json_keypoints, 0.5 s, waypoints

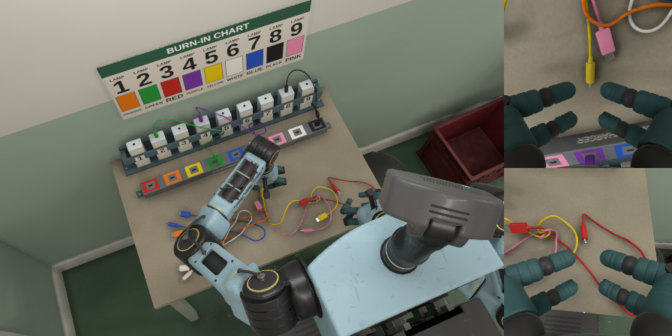R 290 -133 864, 73 6 -68, 9 -100 0, 22, tips 19 -19 109, 19 19 109, -19 19 109, -19 -19 109. L 449 89 842, 0 0 -100, 28 96 0, 22, tips 19 19 109, 19 -19 109, -19 -19 109, -19 19 109. Base. Camera -32 303 2125, 39 -14 -91, -37 -93 -1
{"right": {"points": [202.2, -140.8, 945.7, 287.8, -112.5, 863.8, 291.6, -154.0, 864.0], "thumb": [18.6, -19.0, 109.3], "index": [18.6, 18.9, 109.2], "middle": [-18.6, 18.8, 109.4], "ring": [-18.6, -18.9, 109.3]}, "left": {"points": [449.6, 89.0, 962.0, 455.1, 108.8, 842.0, 443.3, 68.7, 842.1], "thumb": [18.6, 18.9, 109.0], "index": [18.6, -19.2, 109.1], "middle": [-18.6, -19.0, 109.2], "ring": [-18.6, 19.0, 108.9]}, "base": [0.0, 0.0, 0.000]}

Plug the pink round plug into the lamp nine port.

{"right": {"points": [212.4, -145.0, 929.5, 298.6, -123.0, 847.7, 301.2, -151.9, 847.8], "thumb": [18.6, -11.7, 109.4], "index": [18.6, 12.0, 109.3], "middle": [-18.6, 11.9, 109.4], "ring": [-18.6, -12.0, 109.3]}, "left": {"points": [449.0, 90.9, 947.8, 453.8, 108.3, 827.8, 443.3, 73.1, 827.9], "thumb": [18.6, 16.9, 107.5], "index": [18.6, -15.7, 107.1], "middle": [-18.6, -15.5, 107.2], "ring": [-18.6, 15.5, 106.9]}}
